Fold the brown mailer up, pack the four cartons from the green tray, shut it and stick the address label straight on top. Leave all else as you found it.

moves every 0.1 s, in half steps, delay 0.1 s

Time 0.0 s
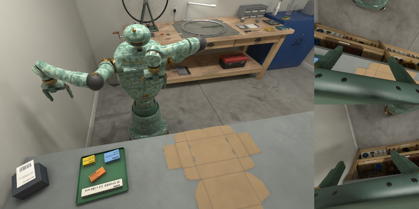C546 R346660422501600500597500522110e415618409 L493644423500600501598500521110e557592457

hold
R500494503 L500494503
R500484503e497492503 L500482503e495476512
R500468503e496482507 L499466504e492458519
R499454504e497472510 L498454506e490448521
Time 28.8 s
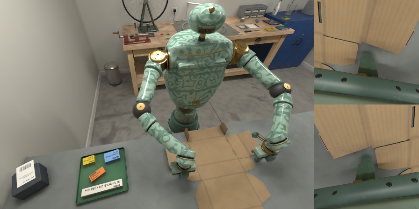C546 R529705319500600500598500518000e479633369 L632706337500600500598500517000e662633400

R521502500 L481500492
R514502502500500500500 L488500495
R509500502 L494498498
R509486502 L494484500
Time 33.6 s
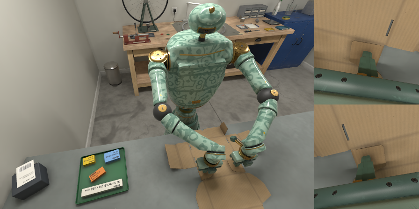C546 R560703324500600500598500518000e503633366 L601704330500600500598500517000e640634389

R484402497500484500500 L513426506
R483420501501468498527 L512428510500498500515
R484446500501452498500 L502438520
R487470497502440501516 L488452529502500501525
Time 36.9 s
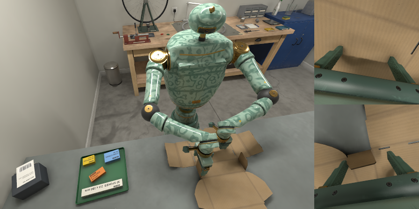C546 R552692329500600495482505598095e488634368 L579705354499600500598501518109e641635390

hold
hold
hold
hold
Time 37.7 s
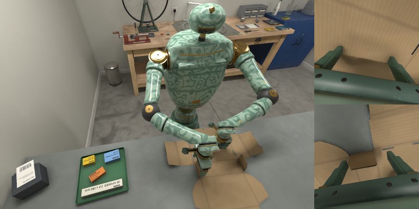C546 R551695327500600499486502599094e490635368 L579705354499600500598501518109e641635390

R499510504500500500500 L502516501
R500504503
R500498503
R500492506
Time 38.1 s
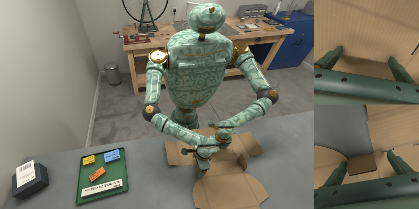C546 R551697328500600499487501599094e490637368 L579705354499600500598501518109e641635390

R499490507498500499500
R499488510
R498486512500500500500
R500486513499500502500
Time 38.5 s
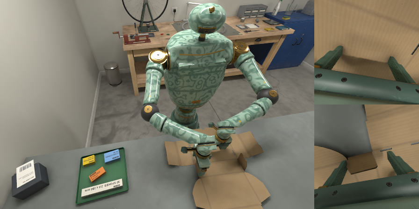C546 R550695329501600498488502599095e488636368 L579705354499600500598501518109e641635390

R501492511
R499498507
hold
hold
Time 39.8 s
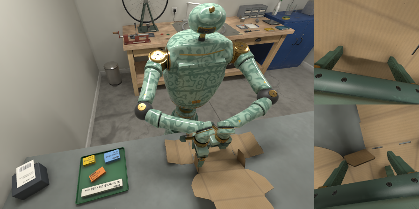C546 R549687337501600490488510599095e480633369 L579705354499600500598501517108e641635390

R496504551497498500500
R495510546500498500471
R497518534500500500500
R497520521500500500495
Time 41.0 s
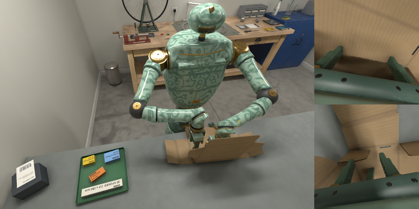C546 R548688352502598483488518598059e474634371 L579705354499600500598501517108e641635390

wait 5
R495478512510504501504 L501520498
R493446533514506502517 L501522498
R495446561513504500500
R493472586510502501512
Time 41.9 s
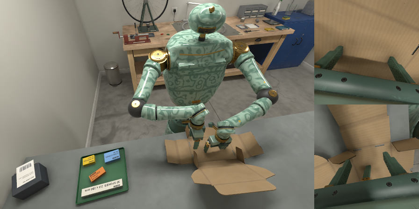C546 R547681357501599488490512599076e473630370 L579705354499600500598501517108e641635390

R491488597
R491494594504500501506
R492524574504500501500e503520505
R495554549
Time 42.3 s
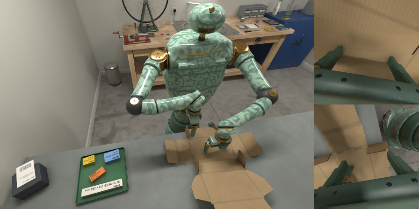C546 R545679377501600491491509599094e472625369 L579705354499600500598501517108e641635390

R496570523
R499568504
R498556496
R500540494
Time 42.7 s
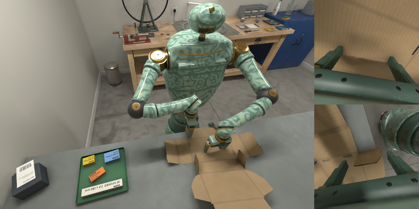C546 R544693381501600492491508599094e472635372 L579705354499600500598501517108e641635390

R499522492
R500508487
R500498487
R500492487
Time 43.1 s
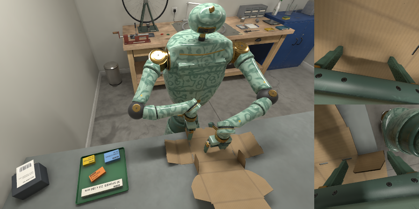C546 R544696379501600492491508599094e471638374 L579705354499600500598501517108e641635390

R502488488
R502484486
R501480483
R503478479
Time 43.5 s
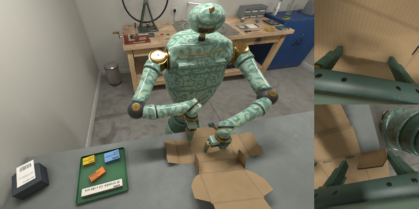C546 R544693377501600492491508599095e471637373 L579705354499600500598501517108e641635390

R502476473
R503474466500500500500
R505474457
R504474449
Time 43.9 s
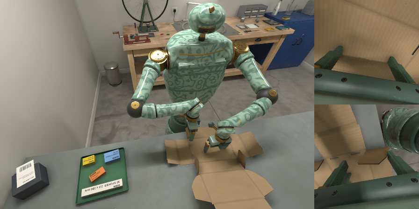C546 R545688373501600493491507599095e471633372 L579705354499600500598501518109e641635390

R505480441
R505488439497500500485e505498497
R505500439
R502510442497500500479
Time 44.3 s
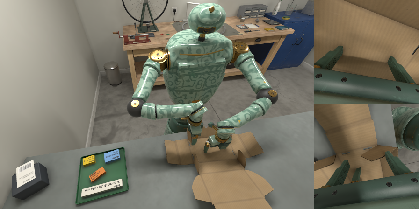C546 R546684362501600494490506599081e472630370 L579705354499600500598501518109e641635390

R501514456
R501514472497500500496
R501514483
R502516488
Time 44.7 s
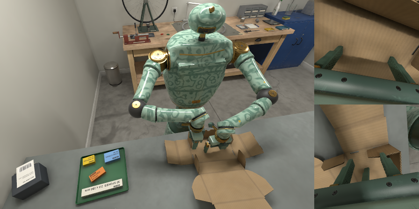C546 R547686355501600493490507599062e474631370 L579705354499600500598501518109e641635390

R502514491
R501512496
hold
hold
R500512500 L512482502496506499460
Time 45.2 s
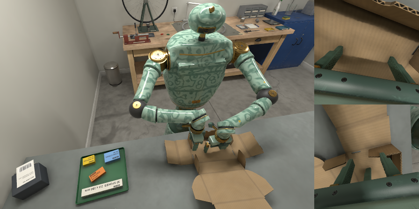C546 R547687354501600493490507599062e474631370 L579705354499600500598501518109e641635390

R500514497 L521440500490512497460
R500510500490500499500 L534412484487512497460
R499506504480500499500 L544414469487508497460
R499504504476500498500 L556428453486504498460
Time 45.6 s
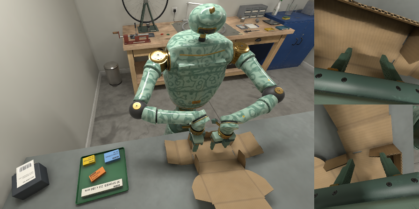C546 R547687353501600491490509599062e474632370 L583695353500600494599500512060e646629389

R499504504474500499500 L562438443486500498469
R498506506477500499500 L566454435488500498500
R498506506480500499500 L564468431490500499500
R498508506487500500500 L559494421491500498500
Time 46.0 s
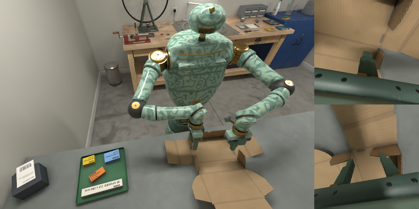C546 R547685353503597474491526596061e472632371 L596682341501599484599500510000e654621391

L553518419494500498500
L540548437496500499500
L528562458496500499500
R499512504 L516548485
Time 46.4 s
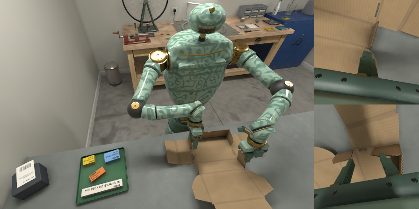C546 R547685353503595469491531595061e472632371 L606685326502598480599500510000e653624391

L503520503
L496498517
L495486527
L496480536
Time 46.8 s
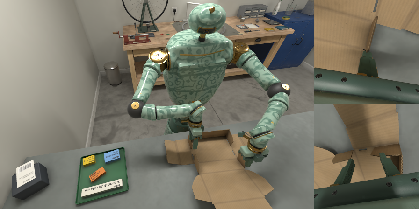C546 R547685353503595469491531595061e472632371 L608691325502598479599500510000e653627392

L494478544
L493484552500500500500
L493490554
L493500557
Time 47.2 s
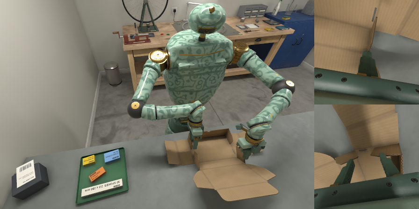C546 R547685353503595469491531595061e472632371 L607686334502598478599500510000e659625395

L493508554
L495514546
L497518534
L499522523
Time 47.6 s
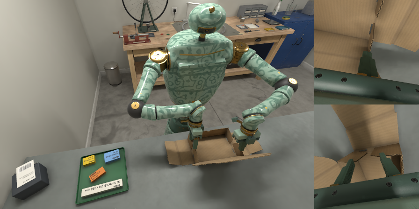C546 R547685353503595469491531595061e472632371 L606686344502597478599500510000e664624398

L499522517
hold
L500516500
hold
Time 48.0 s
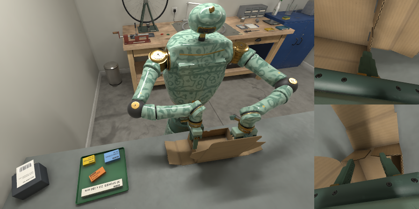C546 R547685354503595469491531595061e472632371 L606687349502598478599500510000e665625399

hold
R499510504 L501514498
R499506507 L500512503
R498504509500500500500 L500512506497500500500
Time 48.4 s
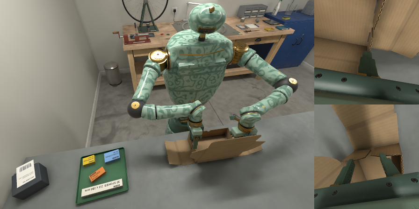C546 R547685354503595469491531595061e472632371 L605688349502598479599500510000e665625399

R498502509 L499510504
L500510503
hold
hold
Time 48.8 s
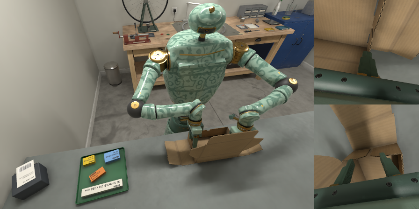C546 R547684355503595469491531595062e472632371 L605688350502597478599500511000e665625400

hold
R503512500514494502500 L501506498
R503518500530488502500
R501520498536492504500 L501506498497500500500
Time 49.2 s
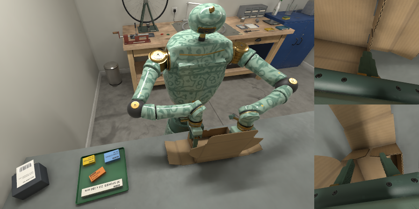C546 R547685355503597476489525596062e472632371 L605688350502597478599500510000e666625400

R500520500533496504500
R500518500526498504500 L501506498500500500500
R499518502517500501500 L504504501
R499516502 L524490518501498498500
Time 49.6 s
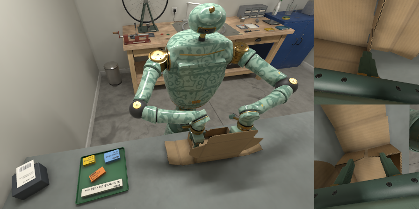C546 R547687354501600497485503599062e475631370 L605688350502597477599500510000e666626400

R499512504502500501500 L548478536503494500500
L569478546503492503500
L578486548502494507500
R499512504 L586496541499496510500
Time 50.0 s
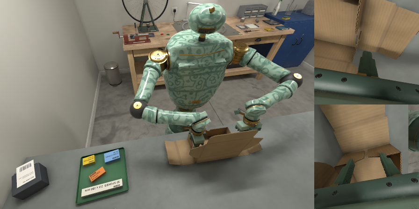C546 R547687354501600499485501599062e475631369 L616685358502598478599501514000e674623406

L589502531500498513500
L589510525498500514500
L587518524498500514500
L583534520500500513500
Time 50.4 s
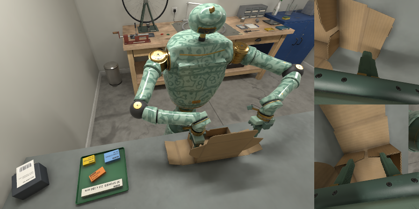C546 R547687354501600499485501599062e475631369 L634685364493597477598511515000e687622425

L571550513499500510500
L540560505499500507500
L512560502
L494550500
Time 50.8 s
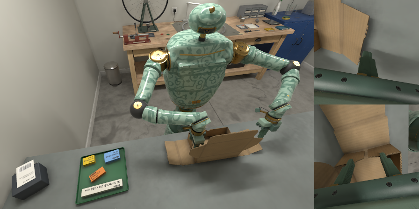C546 R547687354501600499485501599062e475631369 L646696366486596476597518515000e692623437

L492536501
L494520500
hold
L500500500
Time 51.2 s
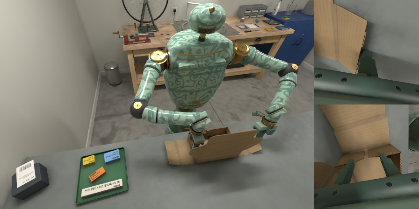C546 R547687354501600499485501599062e475631369 L645703366486596476597518515000e691626436

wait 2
L494502498
L485500495
L474474494
L464442493
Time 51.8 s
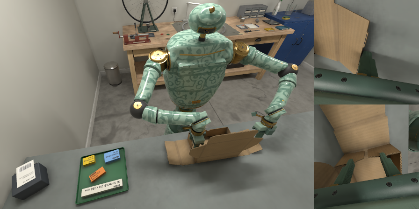C546 R547687354501600499485501599062e475631369 L644703366486596476597518515000e690627435

L450426491
L440426491
L434432488
L434440488e482480450
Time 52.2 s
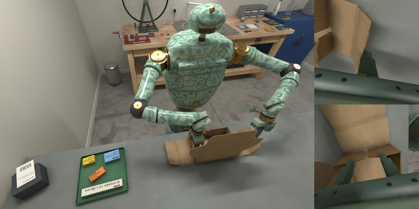C546 R547687354501600499485501599062e475631369 L635690364486596476597518515000e689624431

L434448488
L438456489
L434464488
L431474489497500500500
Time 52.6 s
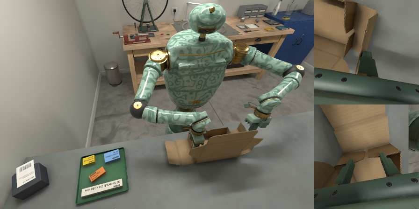C546 R547687354501600499486501599062e475631369 L622679362486596477597517515000e685620421

L435488490494498500500
L444500492493498499522
L456512494488498498500
L465522494486498498540
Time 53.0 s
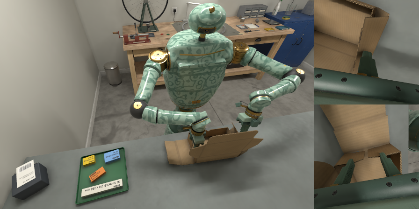C546 R548687354501600499486501599062e475631369 L609676360487596474597517515000e678620411

L479530497486498498528
L490536499487498497526
L494538500487498497500
L493538499487500497506
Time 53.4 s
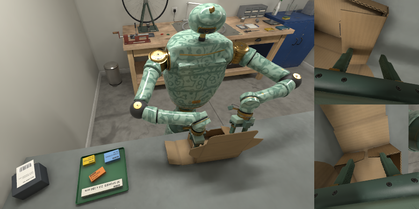C546 R547687354501600499485501599062e475631369 L604681359489593464597517516066e675625409

L487534494492500491500
L482532490497500485490
L485530490500500482500
L495530496501500480490
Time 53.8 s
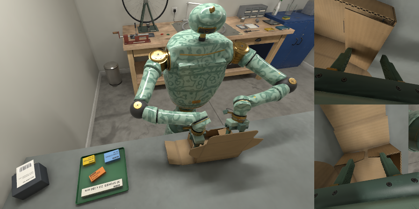C546 R547687354501600499485501599062e475631369 L601688358495591458598513515062e671631407

L503530500503500481500
L506532502503500484495
L509532502503500487500
L509532502501500490494
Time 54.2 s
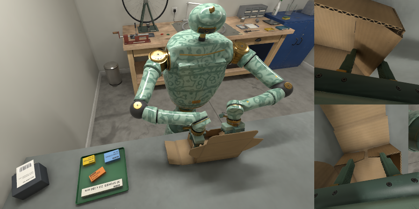C546 R547687354501600499485501599062e475631369 L601695358507591459599500515047e665633402

L510524501501500493500
L508520499501500496494
L510514501
L514514502500498500490
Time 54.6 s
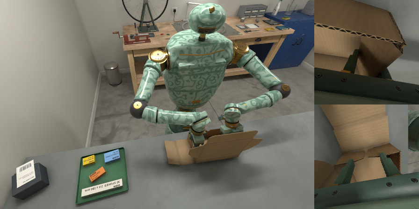C546 R547687354501600499485501599062e475631369 L603700358511591460599494515036e664635402

L519508503501498498488
R501500498 L498498499501500498500
R501500498500500500500
R501500498
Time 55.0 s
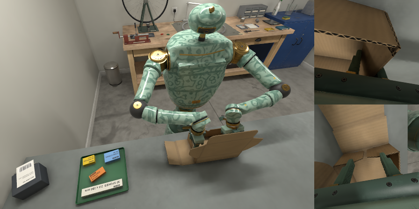C546 R547687354501600499485501599062e475631369 L604701358511591460599495515025e665636403

hold
hold
hold
R500498500 L501500498500498497500
R499496502 L503498497
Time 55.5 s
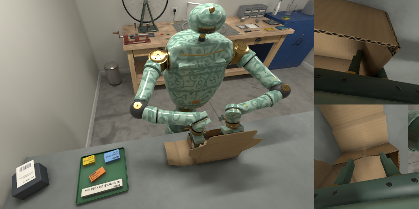C546 R548687354501600500485501599062e475631369 L603701358511591460599495515024e665636403

L503498497
L504500498500498497496
L506500500
L506500502501500498494
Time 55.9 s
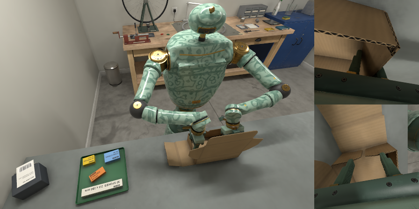C546 R547687354501600499485501599062e475630369 L604700357512591460599494516022e664635403

L506500502500500497500
L506502502498500496494
L506502500
L506502500498500496500
